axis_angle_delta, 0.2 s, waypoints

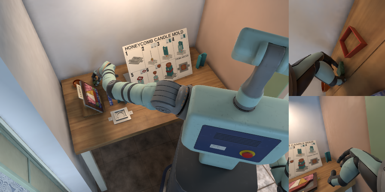R 318 -81 153, 35 82 -45, 93 -25 27, 15, tips 14 20 91, 14 59 92, 5 37 62. L 370 731 14, -33 31 -89, -71 -70 1, 19, tips 13 -18 104, 13 -62 105, 5 -36 62. Base. Camera -469 209 1077, 60 14 -79, 23 -97 0

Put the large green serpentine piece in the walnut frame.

right position: 0.0 0.0 0.0; gripper: 1.6; thumb: -0.1 0.0 0.0; index: 0.0 0.0 0.0; middle: 0.0 -0.1 0.0
left position: 0.0 0.0 0.0; gripper: 1.3; thumb: 0.0 -0.4 0.1; index: 0.0 0.3 0.0; middle: 0.0 0.0 0.0
base: 0.0 0.0 0.0
